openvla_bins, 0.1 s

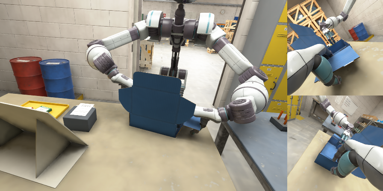R -63 36 831, 10 92 37, 94 4 -34, 28, tips 21 35 154, 30 79 155, 5 88 157. L 210 157 752, -46 74 49, 84 54 -4, 55, tips 22 -19 153, 30 -94 155, 6 -95 155. Base. Camera 498, 6 -90 -44

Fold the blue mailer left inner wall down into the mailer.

128 128 128 128 128 128 53 128 128 128 128 128 128 128 127 128 128 128 128 128 128 128 79 128 128 128 128 128 128 128 128 128 128 128 128
